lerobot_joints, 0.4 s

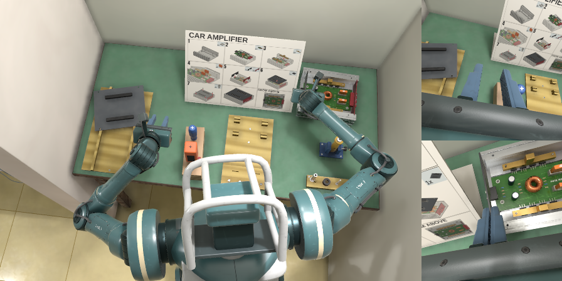R joints 50 57 -62 93 -140 64 58, 573 -372 120, 54 -18 -82, -31 -95 1, 1. L joints 29 39 -26 139 -152 88 36, 462 163 293, 78 -22 -58, -27 -96 1, 30. Torso joints 466. Base. Camera -103 48 1539, 35 -3 -93, -13 -99 -2
{"right_j1.pos": 50.3, "right_j2.pos": 56.7, "right_j3.pos": -62.1, "right_j4.pos": 93.3, "right_j5.pos": -140.3, "right_j6.pos": 64.3, "right_j7.pos": 58.3, "right_grip.pos": 1, "left_j1.pos": 28.9, "left_j2.pos": 38.6, "left_j3.pos": -26.3, "left_j4.pos": 139.0, "left_j5.pos": -151.9, "left_j6.pos": 88.3, "left_j7.pos": 36.2, "left_grip.pos": 27, "t1.pos": 465.9, "forward.pos": 0.0, "left.pos": 0.0, "turn_left.pos": 0.0}

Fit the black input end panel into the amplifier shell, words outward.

{"right_j1.pos": 52.0, "right_j2.pos": 50.4, "right_j3.pos": -62.4, "right_j4.pos": 80.2, "right_j5.pos": -139.6, "right_j6.pos": 59.3, "right_j7.pos": 52.1, "right_grip.pos": 0, "left_j1.pos": 28.9, "left_j2.pos": 38.6, "left_j3.pos": -26.3, "left_j4.pos": 139.1, "left_j5.pos": -151.9, "left_j6.pos": 88.3, "left_j7.pos": 36.2, "left_grip.pos": 27, "t1.pos": 466.0, "forward.pos": 0.0, "left.pos": 0.0, "turn_left.pos": 0.0}
